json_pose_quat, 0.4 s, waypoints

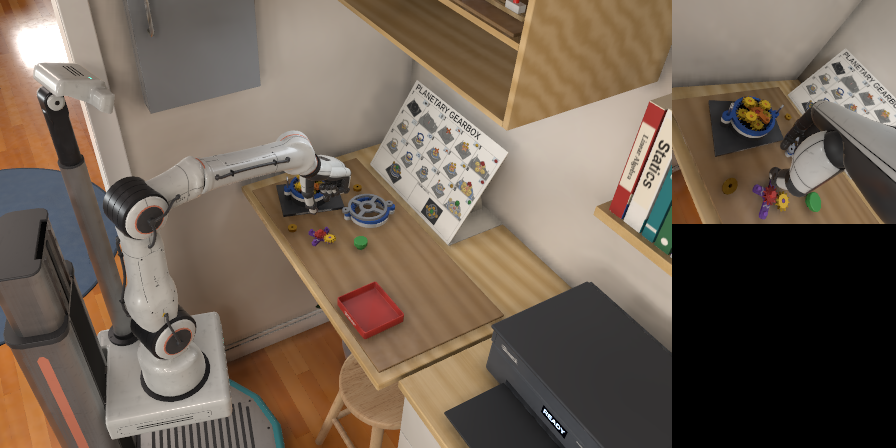R 501 320 89, 1 1 -100, 72 69 1, 22, tips 22 36 176, 21 97 178, 9 62 106, -14 57 94, -30 55 85. Base. Camera 215 -1037 1245, 18 73 -67, 97 -23 1
{"arm": {"position": [0.501, 0.320, 0.089], "rotation": [0.003, 0.393, 0.919, 0.005], "gripper": 0.022, "thumb": [0.022, 0.036, 0.176], "index": [0.021, 0.097, 0.178], "middle": [0.009, 0.062, 0.106], "ring": [-0.014, 0.057, 0.094], "little": [-0.030, 0.055, 0.085]}, "base": [0.000, 0.000, 0.000]}

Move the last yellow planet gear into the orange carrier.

{"arm": {"position": [0.511, 0.249, 0.061], "rotation": [0.004, 0.379, 0.925, 0.001], "index": [0.022, 0.096, 0.178], "middle": [0.008, 0.062, 0.106], "little": [-0.030, 0.055, 0.084]}}
